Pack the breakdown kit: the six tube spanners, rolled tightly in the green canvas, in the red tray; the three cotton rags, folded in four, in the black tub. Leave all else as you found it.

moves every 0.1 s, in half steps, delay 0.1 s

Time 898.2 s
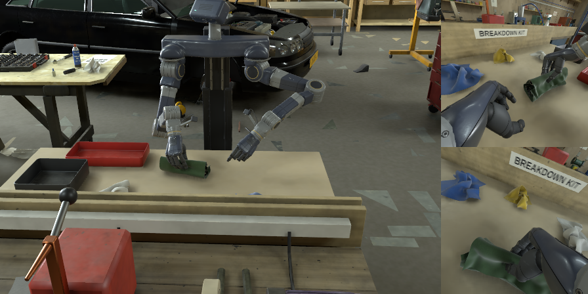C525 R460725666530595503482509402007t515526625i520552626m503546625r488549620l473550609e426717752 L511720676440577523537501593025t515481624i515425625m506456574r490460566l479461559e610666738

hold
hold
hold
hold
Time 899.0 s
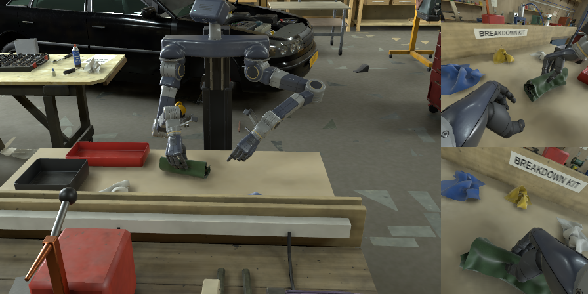C525 R460726665530595503482509402007t515526625i520552626m503546625r488549620l473550609e426717752 L511720676440577523537501593025t515481624i515425625m506456574r490460566l479461559e610667738

R501496490 L500498489 B493499500
R502496486 L501498484 B491498500
R502498480e489488479 L502500480 B489498501
R500498476 L501498479 B488498501
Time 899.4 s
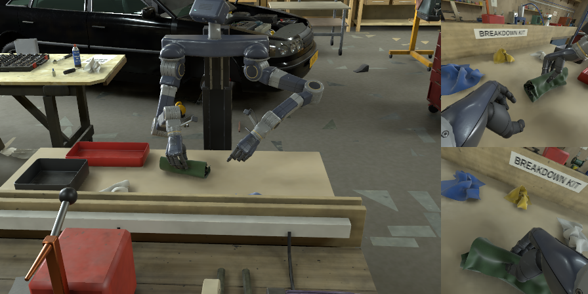C525 R461726665530595503482509402007t515526625i520552626m503546625r488549620l473550609e424715752 L511720676440576523537501593025t515481624i515425625m506456574r490460566l479461559e608668741

R502498474 L503498476500500500500e489506485 B487497500
R503498473 L503498473e488502481 B486497500
R502498472 L502498472 B485497501
R503496473 L503498470 B484497501
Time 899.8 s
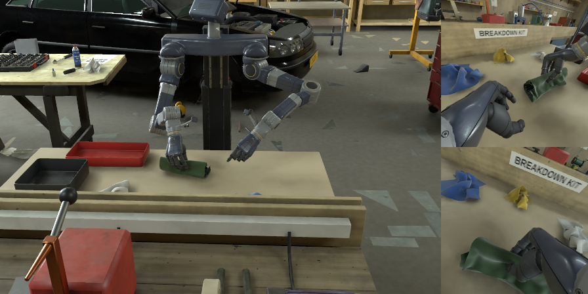C525 R461726665530595504482509402007t515526625i520552626m503546625r488549620l473550609e422712753 L511720676440576523537500593025t515481624i515425625m506456574r490460566l479461559e605669744

R503496473 L503498470 B484497500
R502496472 L503500473 B485497500
R502498472 L502500474 B486497501
R503498473 L502500474 B486497501
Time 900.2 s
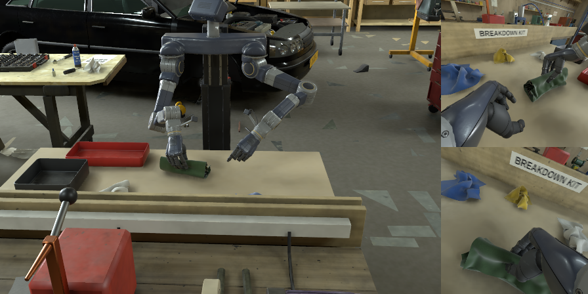C525 R461726665530595504483509402007t515526625i520552626m503546625r488549620l473550609e422709755 L511720676440576523536500593025t515481624i515425625m506456574r490460566l479461559e602671748

R503498476 L502498474 B487497500
R502496480 L502498480 B489498500
R499496483 L502498483 B491498500
R501498484 L502498486 B492498500
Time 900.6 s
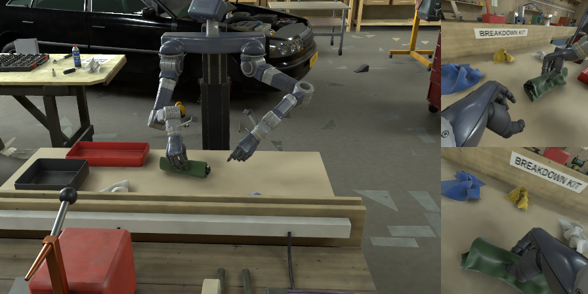C525 R461725665530595503483509402007t515526625i520552626m503546625r488549620l473550609e422707756 L511720676440576523536501593025t515481624i515425625m506456574r490460566l479461559e599673750

R501498490 L501500490 B494499501
R500498494 L500498494e495494490 B496500501
L500498497
hold
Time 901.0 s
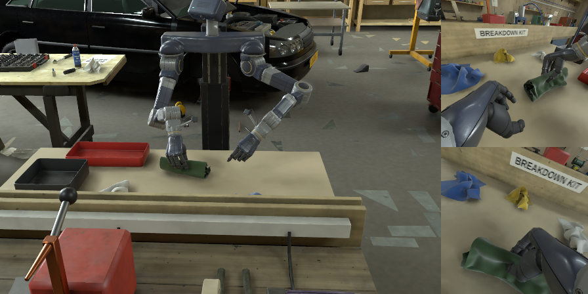C525 R461726665530595503483509402007t515526625i520552626m503545625r488549620l473550609e422706756 L511720676440576523536500593025t515481624i515425625m506456574r490460566l479461559e598672751

hold
hold
hold
hold
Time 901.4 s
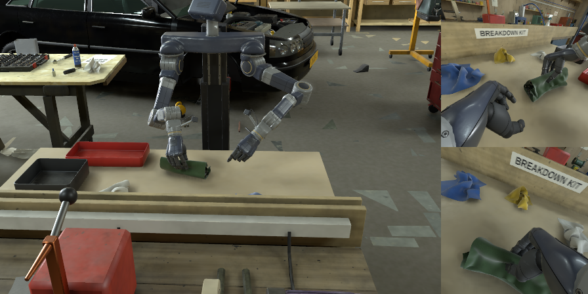C525 R461726665530595503483509402007t515526625i520552626m503546625r488549620l473550609e422706757 L511720676440576523536500593025t515481624i515425625m506456574r490460566l479461559e598672751

Lt501492500i505491500
Lt501489500i505485500
Li505485500
Li503485499
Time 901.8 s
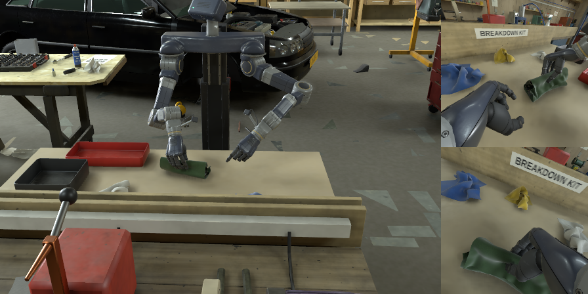C525 R461726665530595503483509402007t515526625i520552626m503546625r488549620l473550609e422706757 L511720676440576523536500593022t516472624i520412625m506456574r490460566l479461559e598672751

Li502485498
Li502485497
Li501486496
Li501486495
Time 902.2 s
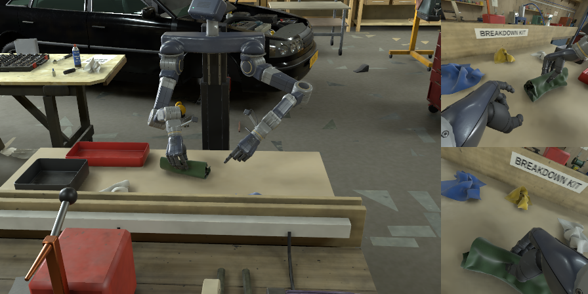C525 R461726665530595503483509402007t515526625i520552626m503546625r488549620l473550609e422706757 L511720676440576523536500593030t516470624i523393622m506456574r490460566l479461559e598672751

Li501486494
Li501487493
Li501487492
Li501488492
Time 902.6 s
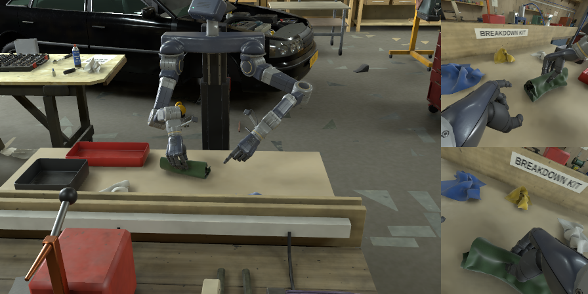C525 R461726665530595503483509402007t515526625i520552626m503546625r488549620l473550609e422706757 L511720676440576523536500593039t516470624i524375614m506456574r490460566l479461559e598672751

Li501490492
hold
L496498504497500500500i501497497
R499496504497500500500 L491498510493498499500i501495495
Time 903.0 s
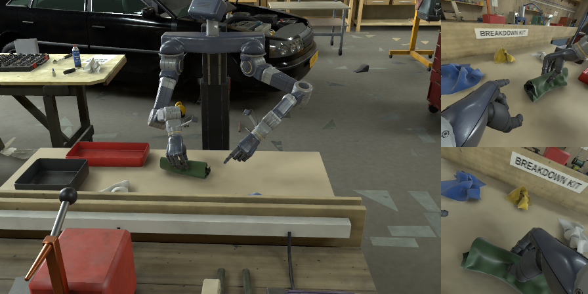C525 R461726665530595503483509402007t515526625i520552626m503546625r488549620l473550609e422706757 L511720676440577522536501593042t516470624i524368609m506456574r490460566l479461559e598672751

R499494507494500500500 L487498518487494496500
R499494510492500500500 L483496525481494496500
R500494511490500502500 L480496528479494497500
R500494511492500503500 L477496528480492495500
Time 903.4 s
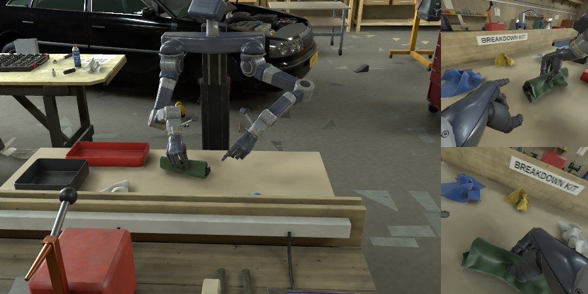C525 R461725666530595498483503402007t515526625i520552626m503546625r488549620l473550609e422708760 L508720680441580510532512594043t516470624i525366607m506456574r490460566l479461559e601669753

R499494510493500502500 L478496526481492496500
R498494509494500500500 L478498526483496498500
R498494509494500500500 L480498525486498498500
R499494510493498502500 L480498522484494496500
